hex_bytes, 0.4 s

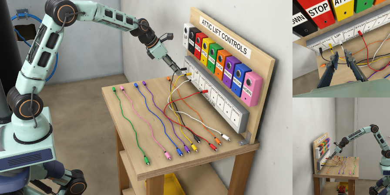R 142 684 1270, 62 78 11, 17 1 -99, 25. Base. Camera 823, 0 55 83, 100 0 0

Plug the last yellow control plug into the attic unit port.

774BBE7065D47F8AC6D28800800800
